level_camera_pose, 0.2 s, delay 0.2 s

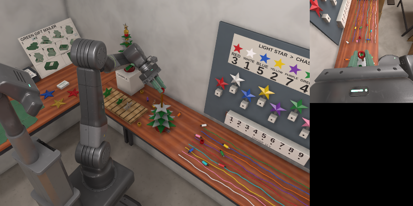R 32 823 995, 60 71 -37, -52 0 -86, 21. Base. Camera 1112, 0 68 73, 100 0 0
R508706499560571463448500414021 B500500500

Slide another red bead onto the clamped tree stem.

R508707499561571464449500414000
